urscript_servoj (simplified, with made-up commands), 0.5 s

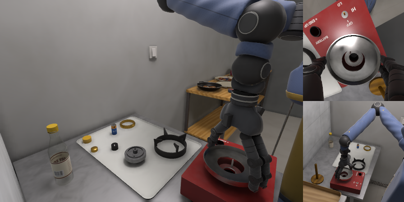R joints 104 33 -115 122 -70 2 98, 622 -127 128, -1 -1 -100, 21 98 -1, 148, tips 0 -87 178, 15 83 179, -15 84 178. Torso joints 617. Base. Camera 1019 71 446, -50 -80 -33, -85 53 -1
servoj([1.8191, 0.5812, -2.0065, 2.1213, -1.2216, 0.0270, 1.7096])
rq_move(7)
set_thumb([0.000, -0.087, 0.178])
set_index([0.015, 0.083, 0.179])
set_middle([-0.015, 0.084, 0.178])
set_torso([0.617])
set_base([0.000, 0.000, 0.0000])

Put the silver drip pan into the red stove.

servoj([1.7903, 0.5727, -2.0291, 2.1105, -1.1976, -0.0093, 1.7038])
rq_move(32)
set_thumb([0.000, -0.055, 0.184])
set_index([0.015, 0.058, 0.184])
set_middle([-0.015, 0.057, 0.183])
